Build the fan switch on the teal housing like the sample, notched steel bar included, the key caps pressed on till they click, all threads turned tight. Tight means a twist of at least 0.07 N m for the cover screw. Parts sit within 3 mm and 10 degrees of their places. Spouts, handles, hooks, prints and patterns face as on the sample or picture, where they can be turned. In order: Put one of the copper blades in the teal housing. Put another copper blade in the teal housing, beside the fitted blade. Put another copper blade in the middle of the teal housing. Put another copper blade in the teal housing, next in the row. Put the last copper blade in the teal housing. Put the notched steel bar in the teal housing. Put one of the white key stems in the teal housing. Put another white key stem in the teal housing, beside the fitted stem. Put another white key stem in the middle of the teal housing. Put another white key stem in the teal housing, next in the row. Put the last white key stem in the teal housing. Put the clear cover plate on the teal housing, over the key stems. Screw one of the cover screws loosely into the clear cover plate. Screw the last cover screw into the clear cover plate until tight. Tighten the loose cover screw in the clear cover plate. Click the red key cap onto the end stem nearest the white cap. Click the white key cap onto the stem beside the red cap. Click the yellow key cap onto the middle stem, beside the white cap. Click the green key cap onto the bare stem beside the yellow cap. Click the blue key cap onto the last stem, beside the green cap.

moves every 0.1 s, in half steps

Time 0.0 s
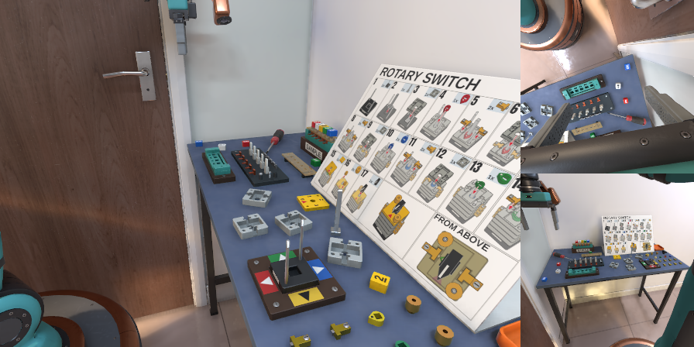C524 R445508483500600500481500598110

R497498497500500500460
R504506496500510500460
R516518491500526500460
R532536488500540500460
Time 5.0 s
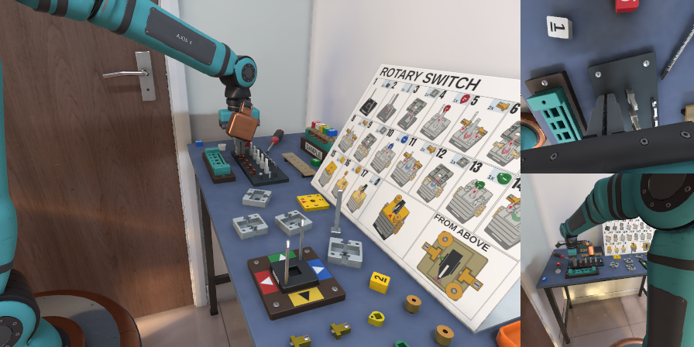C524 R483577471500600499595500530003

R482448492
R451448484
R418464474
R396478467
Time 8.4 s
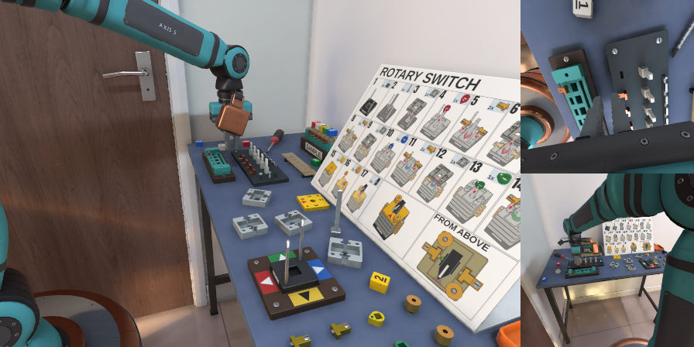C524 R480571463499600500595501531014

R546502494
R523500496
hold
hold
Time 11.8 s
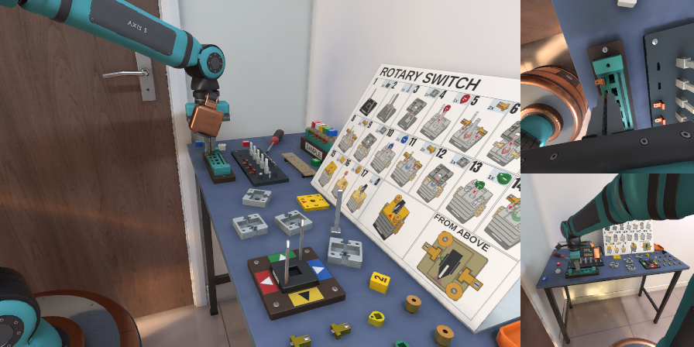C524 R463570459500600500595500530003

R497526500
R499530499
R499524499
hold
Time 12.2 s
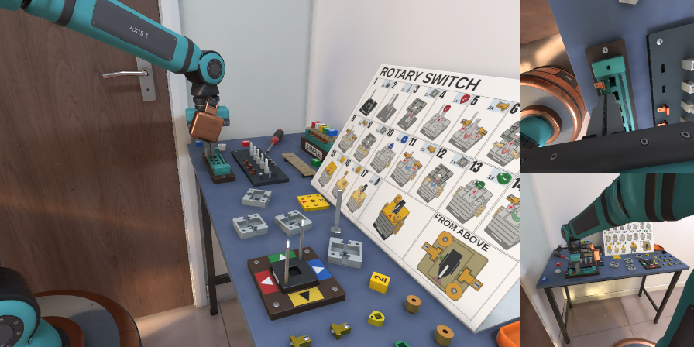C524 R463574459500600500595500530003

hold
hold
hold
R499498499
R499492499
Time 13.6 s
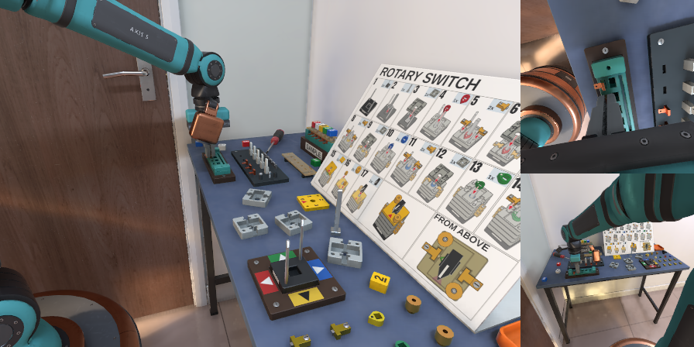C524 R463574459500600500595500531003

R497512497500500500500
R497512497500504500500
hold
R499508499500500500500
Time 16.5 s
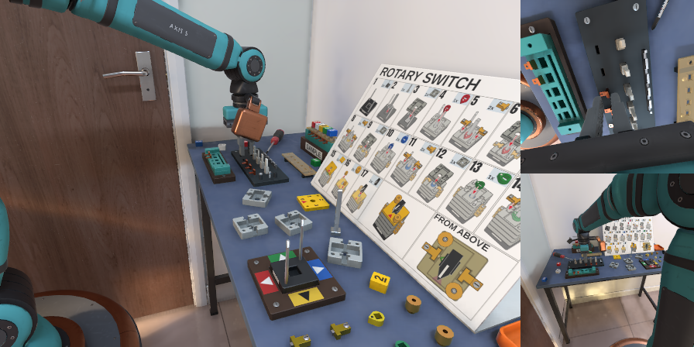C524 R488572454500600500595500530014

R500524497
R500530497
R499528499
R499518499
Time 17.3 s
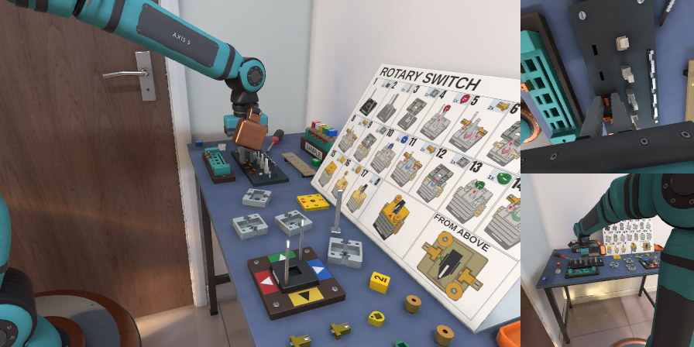C524 R489577454500600500595500530014

hold
hold
hold
R499494499
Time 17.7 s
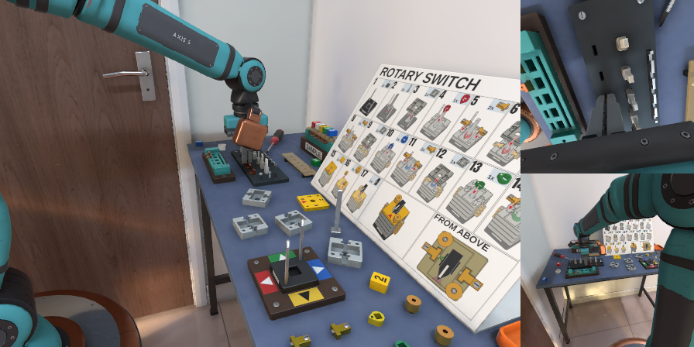C524 R489577454500600500595500530003

R499474499
R493454498
R465446496
R431454494
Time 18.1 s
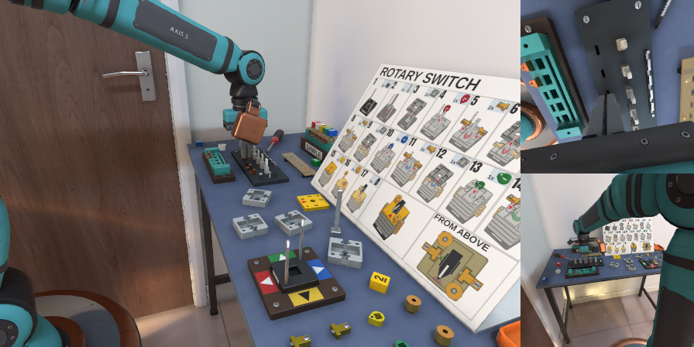C524 R487572454500600500595500530003

R398470494
R384486493
R396498494
R420504494
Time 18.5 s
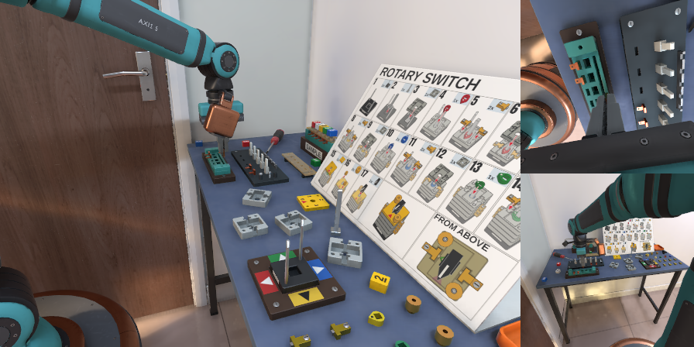C524 R471569454501600500595499530003

R451504496
hold
hold
hold
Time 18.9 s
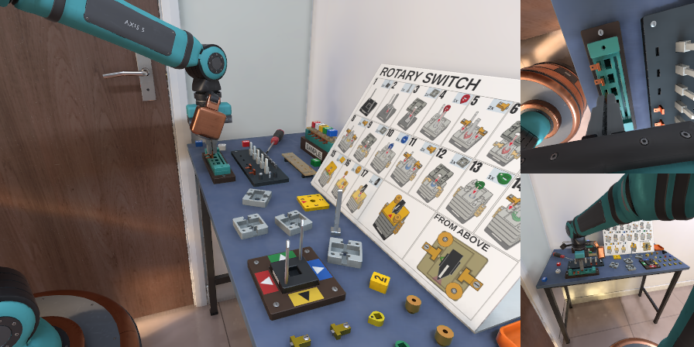C524 R465570453500600499595500530003

hold
R497506497
R497516497
R497526497
R499530499
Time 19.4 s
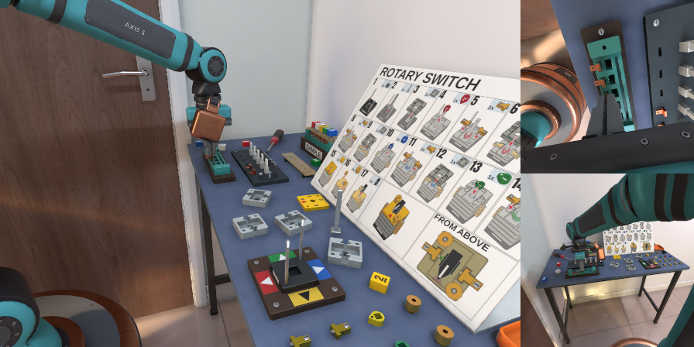C524 R465572453500600500595500530003

R499524499
hold
hold
hold
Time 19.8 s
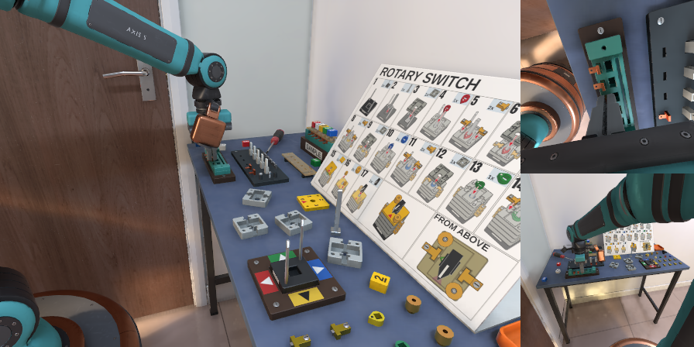C524 R465575453500600500595500530003

hold
R499502499500500500511
hold
hold
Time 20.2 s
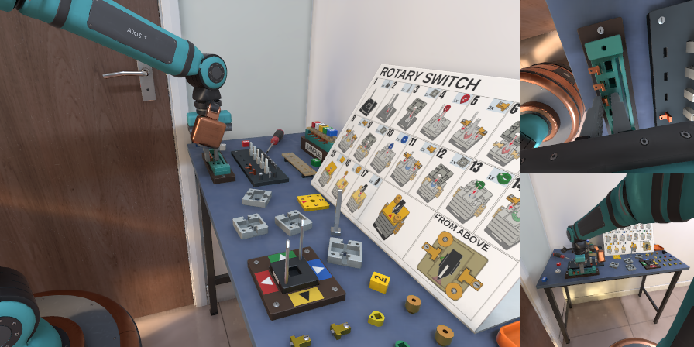C524 R465575453500600500595500530014

hold
R499496499
R499480499
R504462496
R539462487
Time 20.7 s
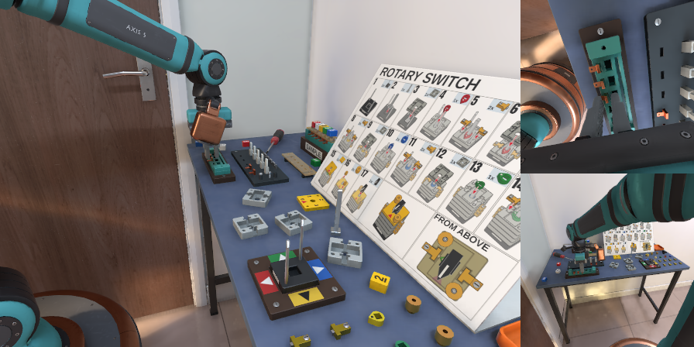C524 R465572453500600500595500530014

R578476476
R612490467
R625498464
R611500466
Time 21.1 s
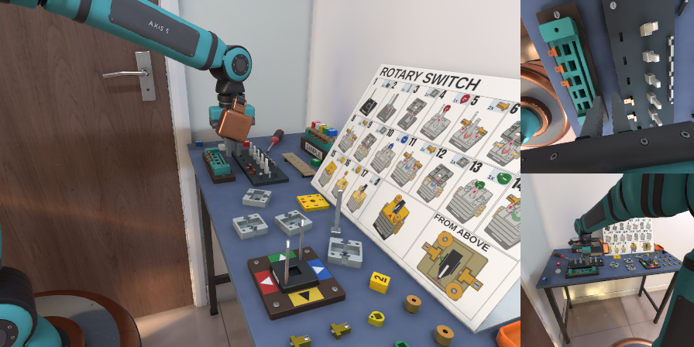C524 R482571448500600500595500530014

R585504472
R551504482
hold
hold
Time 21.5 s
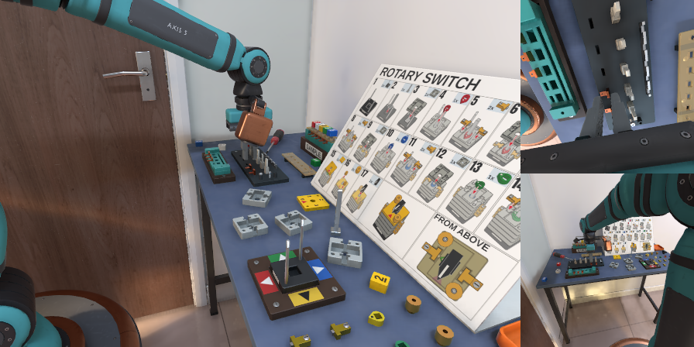C524 R491571446500600500595500531014

hold
hold
R499512499
R499526499
R499532499
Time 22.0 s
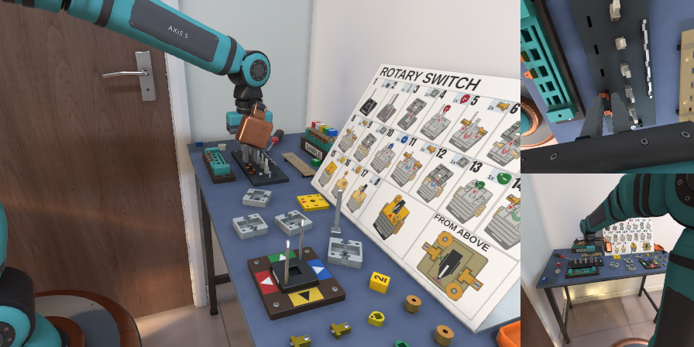C524 R491574446500600500595500530014

R499528499
R499518499
hold
R499502499
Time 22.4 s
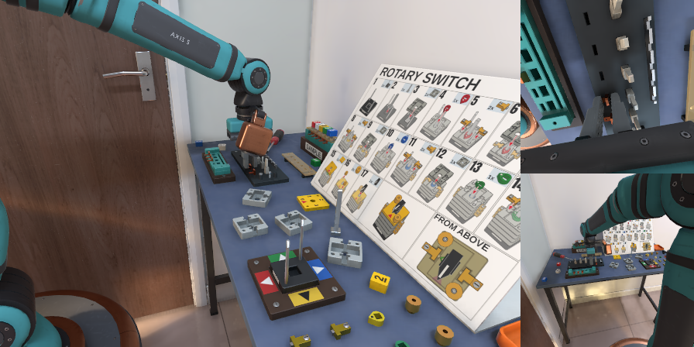C524 R491577446500600500595500530014

hold
R499498499500500500486
hold
hold
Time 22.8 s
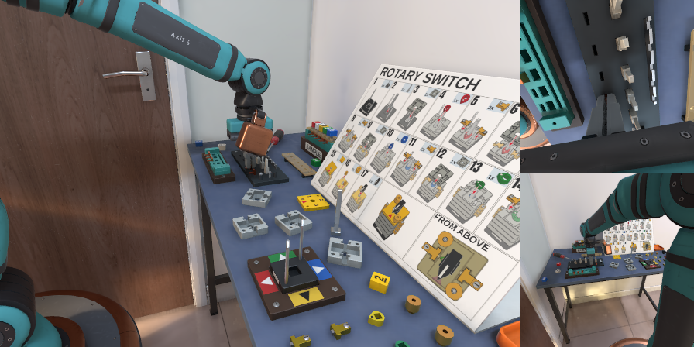C524 R491578446500600500595500530003

hold
R499484499
R499462499
R479448500
R446450502
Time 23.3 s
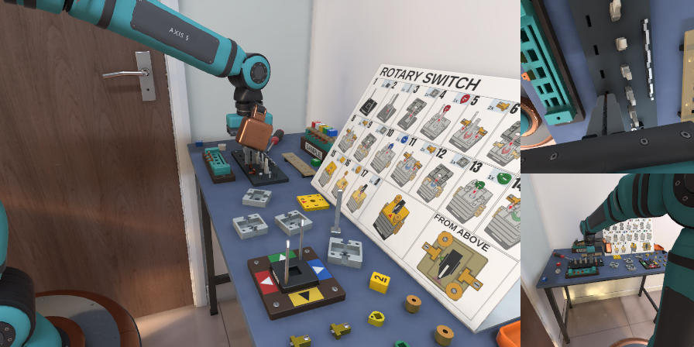C524 R491573446500600499595500530003

R410464505
R383478507
R385492506
R403500506
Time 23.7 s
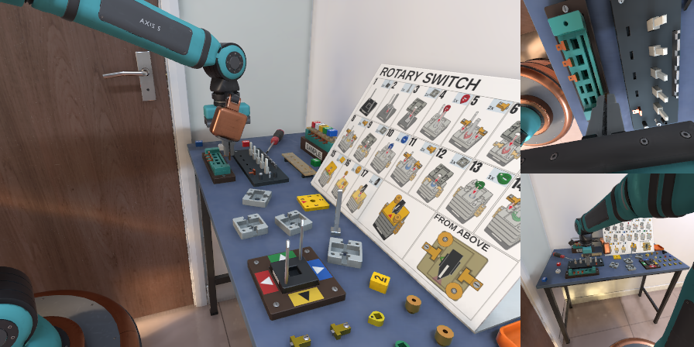C524 R475569447501600499595499530003

R433506503
R463504501501500501500
R483500499
hold
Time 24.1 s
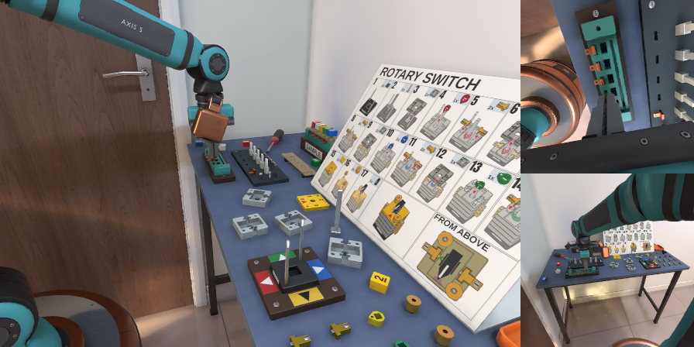C524 R467570448500600500595500530003

hold
hold
R499506499
R499516499
R499526499
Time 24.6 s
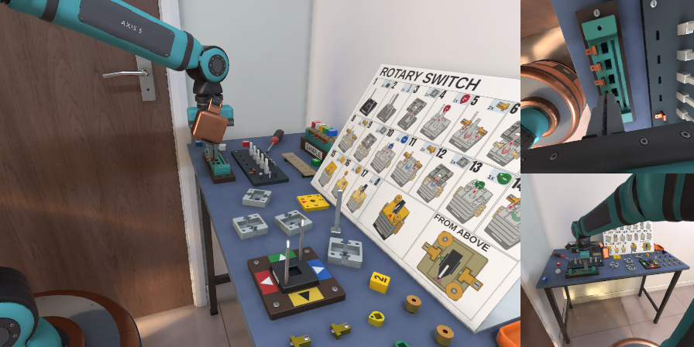C524 R467571448500600500595500530003

R499530499
R499522499
R499514499
hold
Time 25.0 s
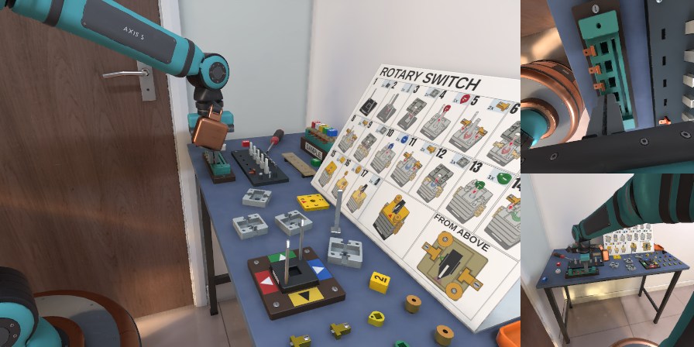C524 R466575448500600500595500530003

hold
hold
R499502499500500500511
hold
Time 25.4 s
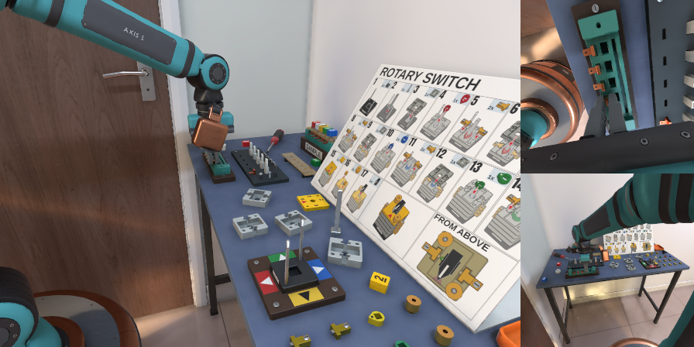C524 R467575448500600500595500530014

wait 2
R499496499
R499480499
R503464497
R526462487
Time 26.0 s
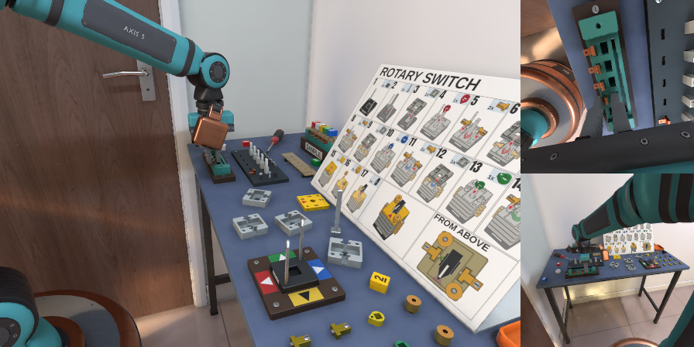C524 R467573448500600500595500530014

R557474476
R581490468
R594496465
R597498462
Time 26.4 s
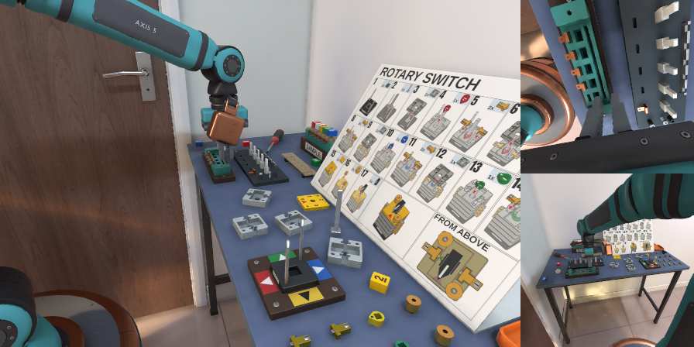C524 R478571444500600500595500530014

R596500460
R581502465
R562504474
R536502484
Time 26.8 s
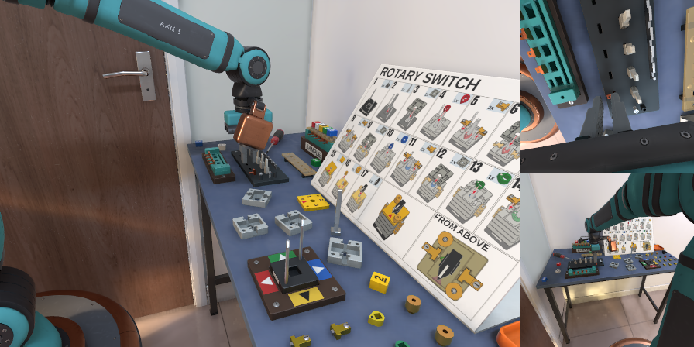C524 R492571438500600500595500530014

hold
hold
hold
hold
R499512499
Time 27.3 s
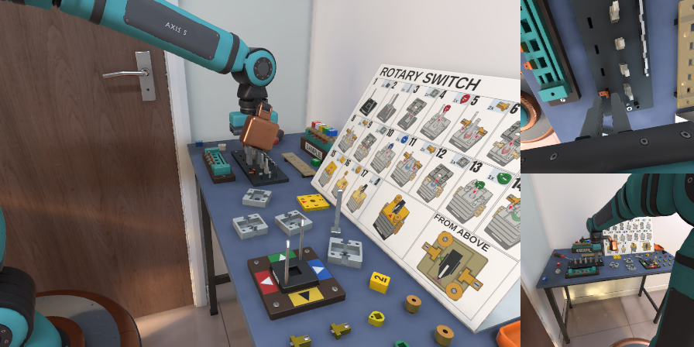C524 R494571437500600500595500530014

R499526499
R499532499
R497528500
R497518500
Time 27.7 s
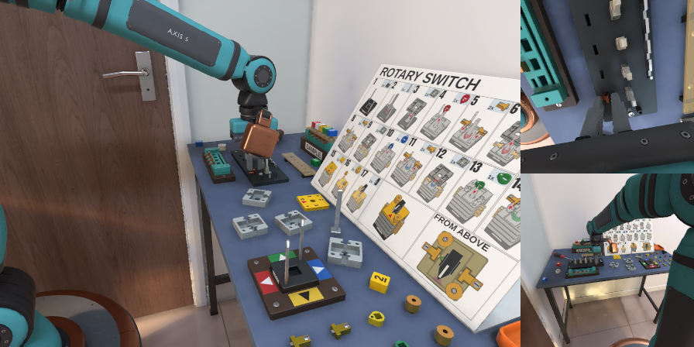C524 R494576437500600500595500530014

R499510499
hold
hold
R499498499500500500486
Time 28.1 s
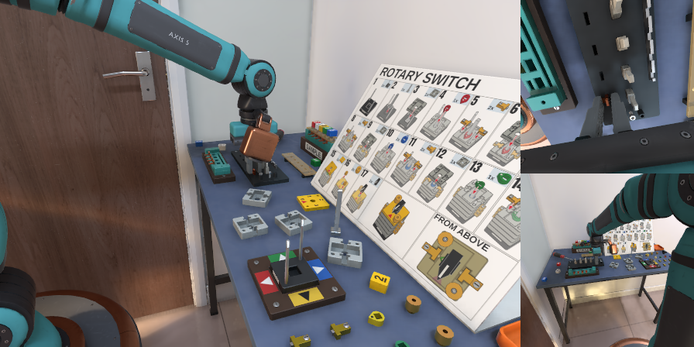C524 R494578437500600500595500530014

hold
hold
hold
R499494499
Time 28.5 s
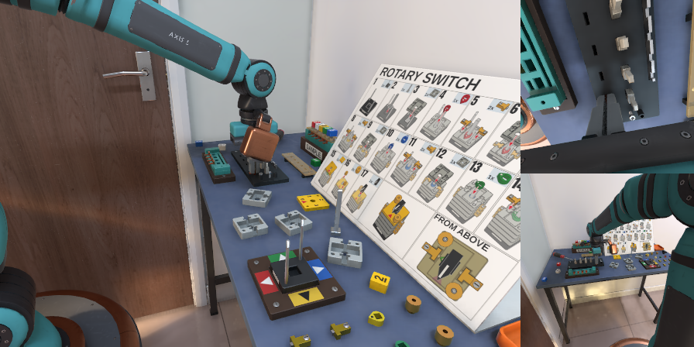C524 R494578437500600500595500530003

R499474499
R494452500
R476438503
R453438507
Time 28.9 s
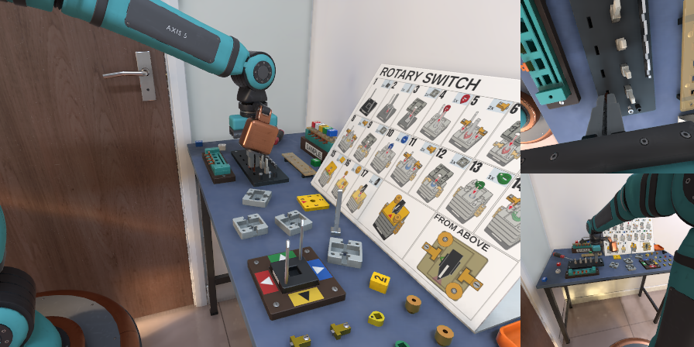C524 R493572438500600500595500530003

R427454511
R408474514
R397492517
R397502517
